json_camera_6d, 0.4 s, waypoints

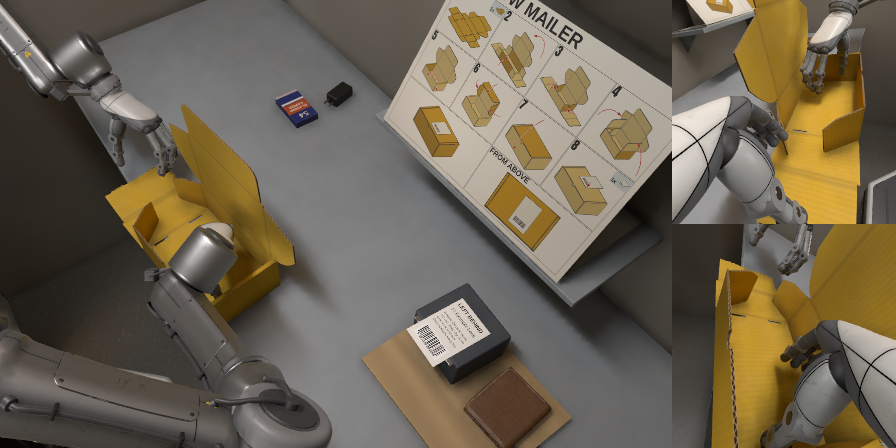R -223 84 1095, -2 59 81, -11 -80 58, 88, tips 10 -1 134, 25 103 137, 7 103 135, -11 103 131. L -391 -119 1201, -3 86 51, -97 -14 18, 82, tips 10 1 134, 25 -97 135, 6 -98 135, -11 -99 131. Base. Camera 1772, -2 -58 -81
{"right": {"position": [-0.223, 0.084, 1.095], "rotation": [-0.994, 0.072, -0.083, -0.106, -0.804, 0.584], "gripper": 0.088, "thumb": [0.010, -0.001, 0.134], "index": [0.025, 0.103, 0.137], "middle": [0.007, 0.103, 0.135], "ring": [-0.011, 0.103, 0.131]}, "left": {"position": [-0.391, -0.119, 1.201], "rotation": [-0.228, 0.493, -0.840, -0.973, -0.142, 0.180], "gripper": 0.082, "thumb": [0.010, 0.001, 0.134], "index": [0.025, -0.097, 0.135], "middle": [0.006, -0.098, 0.135], "ring": [-0.011, -0.099, 0.131]}, "base": [0.000, 0.000, 0.000]}

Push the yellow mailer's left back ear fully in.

{"right": {"position": [-0.224, 0.103, 1.121], "rotation": [-0.996, 0.059, -0.068, -0.088, -0.806, 0.586], "gripper": 0.088, "thumb": [0.010, -0.001, 0.134], "index": [0.025, 0.104, 0.136], "middle": [0.007, 0.104, 0.135], "ring": [-0.011, 0.103, 0.131]}, "left": {"position": [-0.388, -0.109, 1.206], "rotation": [-0.421, 0.528, -0.737, -0.899, -0.139, 0.415], "gripper": 0.067, "thumb": [0.012, -0.008, 0.134], "index": [0.025, -0.089, 0.135], "middle": [0.006, -0.090, 0.135], "ring": [-0.011, -0.091, 0.131]}, "base": [0.000, 0.000, 0.000]}
